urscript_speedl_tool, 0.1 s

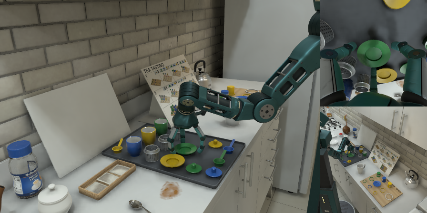R 71 511 959, -2 100 -1, 9 0 -100, 94, tips 0 -55 152, 48 28 152, -48 27 152. Base. Camera 539, -2 34 94, 100 5 0

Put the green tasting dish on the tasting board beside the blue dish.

speedl(in_tool([0.000, 0.000, 0.000, 0.00, 0.00, 0.00]), a=5)
rq_move(104)
set_thumb([0.000, 0.052, 0.000])
set_index([-0.040, -0.037, 0.000])
set_middle([0.046, -0.040, 0.000])
set_base([0.000, 0.000, 0.00])
